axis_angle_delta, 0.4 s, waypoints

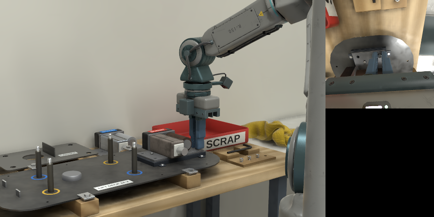R 563 -91 863, 0 -1 -100, -99 -12 0, 9. Camera -496 608 1192, 85 -49 -19, -49 -87 0

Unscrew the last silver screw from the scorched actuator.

position: -0.1 0.0 0.0; rotation: 0.01 0.00 1.00 56.5; gripper: 0.0
